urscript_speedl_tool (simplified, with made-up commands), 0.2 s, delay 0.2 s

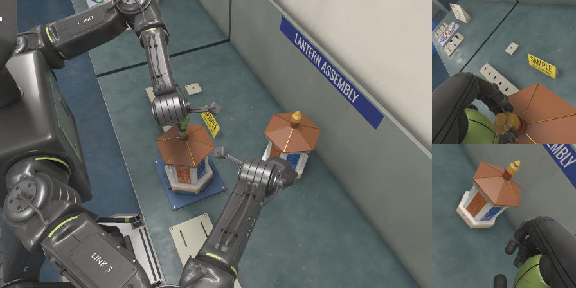R 129 721 415, 0 100 0, 60 0 80, 17, tips 17 24 106, 17 69 108, 6 43 74, -10 40 66, -21 39 59. L -95 721 602, 0 100 0, 8 0 -100, 23, tips 15 -28 125, 23 -66 125, 6 -65 126, -10 -40 66, -21 -39 60. Base. Camera 1731, 0 80 61, 100 0 0

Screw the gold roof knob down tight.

right: speedl(in_tool([0.000, 0.000, 0.000, 0.00, 0.00, 0.00]), a=5)
right: rq_move(210)
right: set_thumb([0.000, 0.000, 0.000])
right: set_index([0.000, 0.000, 0.000])
right: set_middle([0.000, 0.000, 0.000])
right: set_ring([0.000, 0.000, 0.000])
right: set_little([0.000, 0.000, 0.000])
left: speedl(in_tool([-0.007, -0.002, 0.002, -0.04, -0.01, 1.54]), a=5)
left: rq_move(240)
left: set_thumb([0.001, -0.003, 0.002])
left: set_index([0.000, 0.008, 0.002])
left: set_middle([0.000, 0.000, 0.000])
left: set_ring([0.000, 0.000, -0.009])
left: set_little([0.000, -0.005, -0.009])
set_base([0.000, 0.000, 0.00])
